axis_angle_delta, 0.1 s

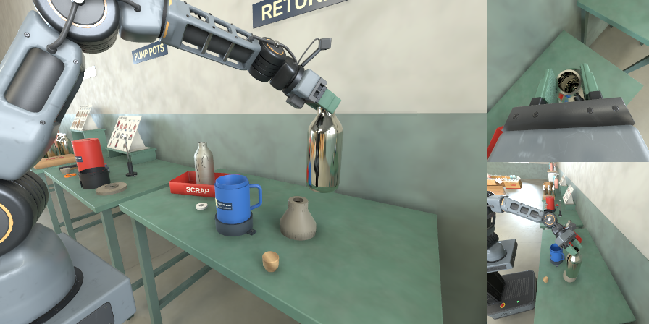R 611 -333 385, 56 -62 -55, -74 -67 0, 41. Camera 21 -468 399, 80 54 -26, 55 -84 -4

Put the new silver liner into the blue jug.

position: -1.3 5.1 2.2; rotation: 0.00 0.00 1.00 3.0; gripper: 3.6
